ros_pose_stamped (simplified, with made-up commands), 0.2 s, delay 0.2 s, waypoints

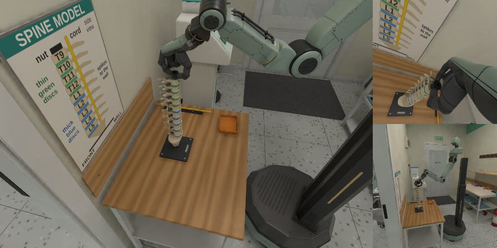R 591 391 418, 0 0 -100, 100 2 0, 14, tips 22 34 129, 23 79 131, 8 54 75, -14 51 67. Base. Camera 164 888 825, 43 -56 -71, -80 -60 -1
pose: {position: {x: 0.5913, y: 0.3909, z: 0.4180}, orientation: {x: 0.700, y: 0.714, z: 0.000, w: 0.002}}
gripper: {position: 0.0135}
thumb: {thumb_x: 0.0222, thumb_y: 0.0338, thumb_z: 0.1286}
index: {index_x: 0.0233, index_y: 0.0786, index_z: 0.1310}
middle: {middle_x: 0.0082, middle_y: 0.0542, middle_z: 0.0753}
ring: {ring_x: -0.0135, ring_y: 0.0513, ring_z: 0.0673}
base: {forward: 0.0000, left: 0.0000, turn_left: 0.000}

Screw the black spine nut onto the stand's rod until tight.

pose: {position: {x: 0.5936, y: 0.3910, z: 0.4172}, orientation: {x: 0.443, y: 0.897, z: 0.002, w: -0.003}}
gripper: {position: 0.0138}
thumb: {thumb_x: 0.0220, thumb_y: 0.0329, thumb_z: 0.1284}
index: {index_x: 0.0234, index_y: 0.0793, index_z: 0.1300}
middle: {middle_x: 0.0083, middle_y: 0.0534, middle_z: 0.0759}
ring: {ring_x: -0.0135, ring_y: 0.0509, ring_z: 0.0675}
base: {forward: 0.0010, left: 0.0000, turn_left: 0.000}
